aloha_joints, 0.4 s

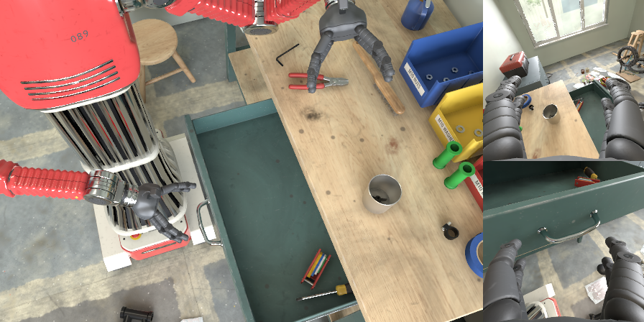R joints 22 16 -67 99 26 -37 89, 382 159 809, 33 76 -57, 92 -40 0, 126, tips 18 -74 147, 18 74 147, -18 74 147, -18 -74 147. L joints -12 43 70 123 90 -79 57, 371 547 1242, 93 -22 -29, -29 -93 -25, 126, tips 18 74 147, 18 -74 147, -18 -74 147, -18 74 147. Torso joints 511. Camera 788 190 1929, -41 13 -90, 31 95 0
[-0.217, 0.752, 1.214, 2.153, 1.574, -1.377, 0.996, 1.00, 0.018, 0.074, 0.147, 0.018, -0.074, 0.147, -0.018, -0.074, 0.147, -0.018, 0.074, 0.147, 0.384, 0.284, -1.164, 1.727, 0.451, -0.640, 1.556, 1.00, 0.018, -0.074, 0.147, 0.018, 0.074, 0.147, -0.018, 0.074, 0.147, -0.018, -0.074, 0.147, 0.511]

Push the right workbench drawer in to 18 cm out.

[-0.227, 0.731, 1.180, 2.141, 1.527, -1.353, 1.001, 0.95, 0.018, 0.067, 0.147, 0.018, -0.066, 0.147, -0.018, -0.066, 0.147, -0.018, 0.066, 0.147, 0.486, 0.279, -1.287, 1.697, 0.391, -0.604, 1.725, 1.00, 0.018, -0.074, 0.147, 0.018, 0.074, 0.147, -0.018, 0.074, 0.147, -0.018, -0.074, 0.147, 0.512]
